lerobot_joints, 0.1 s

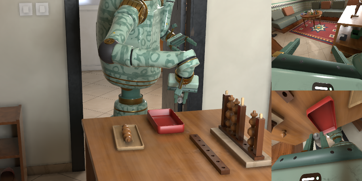R joints -11 68 16 96 140 -120 -56, 312 -457 132, -15 50 -85, -98 -17 7, 22. L joints -17 112 -72 117 39 89 126, 238 429 168, 79 -53 -31, -61 -73 -30, 110. Torso joints 339. Base. Camera 501 -2012 633, -22 93 -29, 97 23 0
{"right_j1.pos": -11.3, "right_j2.pos": 68.2, "right_j3.pos": 15.5, "right_j4.pos": 96.4, "right_j5.pos": 140.3, "right_j6.pos": -120.3, "right_j7.pos": -56.0, "right_grip.pos": 20, "left_j1.pos": -16.7, "left_j2.pos": 112.3, "left_j3.pos": -72.0, "left_j4.pos": 117.5, "left_j5.pos": 39.1, "left_j6.pos": 89.4, "left_j7.pos": 125.6, "left_grip.pos": 100, "t1.pos": 339.0, "forward.pos": 0.0, "left.pos": 0.0, "turn_left.pos": 0.0}

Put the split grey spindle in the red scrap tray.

{"right_j1.pos": -17.4, "right_j2.pos": 63.2, "right_j3.pos": 21.2, "right_j4.pos": 101.2, "right_j5.pos": 134.8, "right_j6.pos": -124.8, "right_j7.pos": -65.4, "right_grip.pos": 0, "left_j1.pos": -16.7, "left_j2.pos": 112.3, "left_j3.pos": -71.9, "left_j4.pos": 117.5, "left_j5.pos": 39.1, "left_j6.pos": 89.4, "left_j7.pos": 125.6, "left_grip.pos": 100, "t1.pos": 339.0, "forward.pos": 0.0, "left.pos": 0.0, "turn_left.pos": 0.0}
